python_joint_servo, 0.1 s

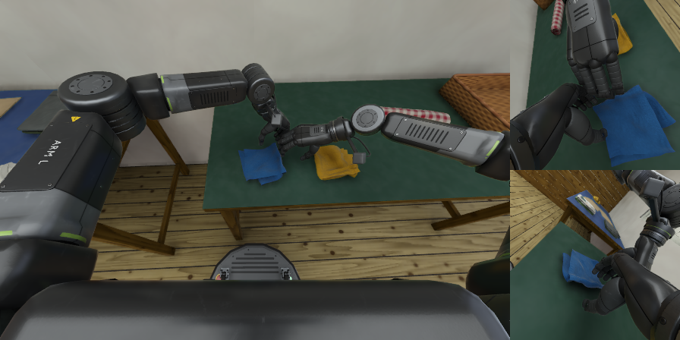R joints 86 58 -98 107 123 -37 -60, 437 -129 876, 9 26 -96, 11 96 27, 55, tips 15 11 125, 21 82 125, 4 81 125, -12 82 122, -27 83 110. L joints 93 11 -96 79 89 -61 -1, 497 -56 876, -7 25 -97, -34 90 26, 55, tips 15 -12 124, 21 -82 125, 4 -82 125, -12 -82 122, -28 -84 109. Torso joints 258. Base. Head 0 54. Camera 99 -2 1333, 52 0 -85, 0 -100 0
right.servo_j([1.498, 1.020, -1.703, 1.868, 2.155, -0.640, -1.044])
right.gripper.move(0.055)
right.move_thumb(0.015, 0.011, 0.125)
right.move_index(0.021, 0.082, 0.125)
right.move_middle(0.004, 0.081, 0.125)
right.move_ring(-0.012, 0.082, 0.122)
right.move_little(-0.027, 0.083, 0.110)
left.servo_j([1.623, 0.193, -1.683, 1.380, 1.558, -1.069, -0.025])
left.gripper.move(0.055)
left.move_thumb(0.015, -0.012, 0.124)
left.move_index(0.021, -0.082, 0.125)
left.move_middle(0.004, -0.082, 0.125)
left.move_ring(-0.012, -0.082, 0.122)
left.move_little(-0.028, -0.084, 0.109)
torso.move(0.258)
base.move(0.000, 0.000, 0.000)
head.move(-0.001, 0.949)

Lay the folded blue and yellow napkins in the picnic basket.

right.servo_j([1.611, 1.059, -1.801, 1.906, 1.997, -0.636, -0.780])
right.move_thumb(0.015, 0.012, 0.125)
right.move_index(0.021, 0.081, 0.125)
right.move_ring(-0.013, 0.081, 0.122)
left.servo_j([1.623, 0.292, -1.699, 1.545, 1.421, -0.973, 0.226])
left.gripper.move(0.054)
left.move_middle(0.003, -0.082, 0.125)
